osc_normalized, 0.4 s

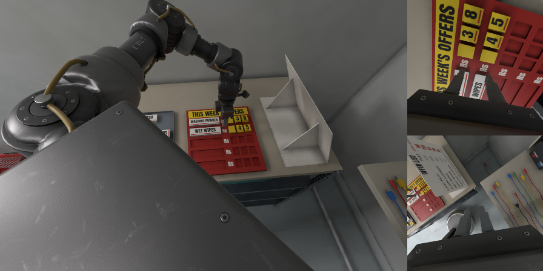R 624 -273 470, 23 19 -96, 47 -88 -6, 20. L 521 326 75, 1 -1 -100, -65 -76 0, 47. Base. Head 44 58. Camera 100 49 718, 38 37 -85, 70 -72 0

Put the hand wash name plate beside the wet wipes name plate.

[0.000, 0.000, 0.000, 0.000, 0.000, 0.000, 0.63, -0.351, 0.473, 0.004, 0.000, 0.000, 0.000, 0.15, 0.000, 0.000, 0.000, 0.000, 0.000]
